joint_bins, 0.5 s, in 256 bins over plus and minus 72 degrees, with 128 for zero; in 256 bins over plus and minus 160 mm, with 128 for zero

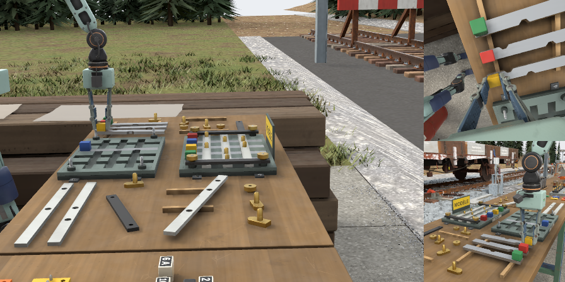R joints -6 38 4 116 -8 27 -80, 453 68 52, -1 -1 -100, 99 11 -1, 29. Torso joints 438. Base. Camera 1030 -1770 439, -11 97 -24, 99 10 -2

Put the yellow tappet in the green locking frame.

140 116 127 129 131 139 113 36 128 128 128 128
